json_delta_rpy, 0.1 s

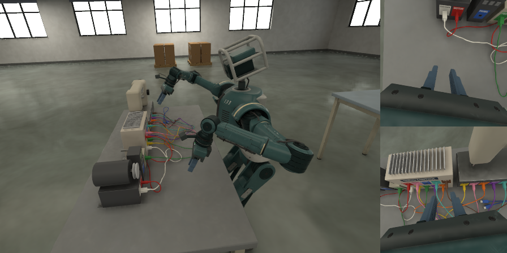R 495 -189 259, 55 10 -83, 17 -99 -1, 33. L 357 370 158, 37 -7 -93, -18 -98 0, 29. Base. Camera 417 1030 672, -8 -89 -45, -99 11 -3

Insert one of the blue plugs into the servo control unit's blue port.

{"right": {"position": {"x": -10.3, "y": -15.7, "z": 20.5}, "rotation": {"roll": -0.3, "pitch": 1.0, "yaw": 3.1}}}
